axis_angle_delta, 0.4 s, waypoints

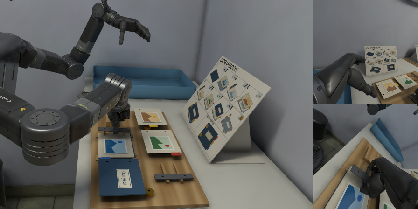R 466 -80 35, 13 2 -99, 0 100 2, 10, tips 17 29 107, 18 64 108, 7 45 65, -10 43 57, -21 41 52. L 548 282 292, 21 -72 -66, -96 -3 -28, 96, tips 15 12 123, 21 -106 124, 4 -106 125, -13 -107 122, -28 -104 102. Base. Camera 405 -1064 521, 18 92 -36, 98 -16 10

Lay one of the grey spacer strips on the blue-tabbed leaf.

right position: 0.1 0.0 -0.4; rotation: 0.68 0.67 -0.30 0.1; gripper: 0.0; thumb: 0.0 0.3 -0.1; index: 0.1 -0.5 -0.2; middle: 0.0 0.0 0.0; ring: 0.0 0.0 0.0; little: 0.0 0.0 0.0
left position: 0.0 0.0 0.0; rotation: 0.92 0.40 0.00 0.1
base: 0.0 0.0 0.0
